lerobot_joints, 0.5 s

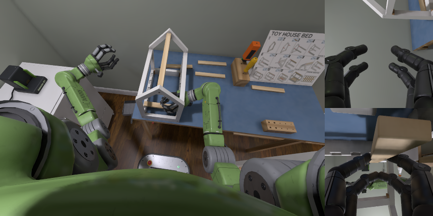R joints -4 -16 50 63 104 -122 -134, 428 45 84, -15 86 -49, -99 -17 0, 25, tips 19 -19 147, 18 21 146, -18 5 142, -18 -6 143. L joints 42 6 34 62 118 -99 -49, 615 340 233, 76 -65 0, 0 0 -100, 40, tips 18 28 146, 18 -28 146, -18 -28 147, -18 28 147. Torso joints 659. Base. Camera 94 9 725, 43 6 -90, 13 -99 0
{"right_j1.pos": -3.9, "right_j2.pos": -16.4, "right_j3.pos": 50.4, "right_j4.pos": 63.4, "right_j5.pos": 103.6, "right_j6.pos": -122.3, "right_j7.pos": -133.9, "right_grip.pos": 19, "right_thumb_x.pos": 18.8, "right_thumb_y.pos": -19.2, "right_thumb_z.pos": 146.8, "right_index_x.pos": 18.4, "right_index_y.pos": 21.3, "right_index_z.pos": 146.5, "right_middle_x.pos": -18.4, "right_middle_y.pos": 4.6, "right_middle_z.pos": 142.2, "right_ring_x.pos": -18.4, "right_ring_y.pos": -6.4, "right_ring_z.pos": 142.7, "left_j1.pos": 41.7, "left_j2.pos": 5.5, "left_j3.pos": 33.8, "left_j4.pos": 61.8, "left_j5.pos": 118.4, "left_j6.pos": -98.6, "left_j7.pos": -48.5, "left_grip.pos": 32, "left_thumb_x.pos": 18.1, "left_thumb_y.pos": 28.2, "left_thumb_z.pos": 146.4, "left_index_x.pos": 18.4, "left_index_y.pos": -27.9, "left_index_z.pos": 146.3, "left_middle_x.pos": -18.4, "left_middle_y.pos": -28.4, "left_middle_z.pos": 146.8, "left_ring_x.pos": -18.4, "left_ring_y.pos": 27.7, "left_ring_z.pos": 146.7, "t1.pos": 659.4, "forward.pos": 0.0, "left.pos": 0.0, "turn_left.pos": 0.0}

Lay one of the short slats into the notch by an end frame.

{"right_j1.pos": -4.6, "right_j2.pos": -15.9, "right_j3.pos": 49.0, "right_j4.pos": 63.2, "right_j5.pos": 102.4, "right_j6.pos": -120.5, "right_j7.pos": -135.6, "right_grip.pos": 7, "right_thumb_x.pos": 18.8, "right_thumb_y.pos": -0.2, "right_thumb_z.pos": 138.7, "right_index_x.pos": 18.4, "right_index_y.pos": -4.7, "right_index_z.pos": 135.5, "right_middle_x.pos": -18.4, "right_middle_y.pos": -7.5, "right_middle_z.pos": 136.1, "right_ring_x.pos": -18.4, "right_ring_y.pos": 6.5, "right_ring_z.pos": 135.6, "left_j1.pos": 41.7, "left_j2.pos": 5.5, "left_j3.pos": 33.8, "left_j4.pos": 61.8, "left_j5.pos": 118.4, "left_j6.pos": -98.6, "left_j7.pos": -48.5, "left_grip.pos": 32, "left_thumb_x.pos": 18.1, "left_thumb_y.pos": 29.0, "left_thumb_z.pos": 146.4, "left_index_x.pos": 18.4, "left_index_y.pos": -28.0, "left_index_z.pos": 146.2, "left_middle_x.pos": -18.4, "left_middle_y.pos": -28.9, "left_middle_z.pos": 146.4, "left_ring_x.pos": -18.4, "left_ring_y.pos": 27.6, "left_ring_z.pos": 146.8, "t1.pos": 659.4, "forward.pos": -0.1, "left.pos": 0.0, "turn_left.pos": 0.0}
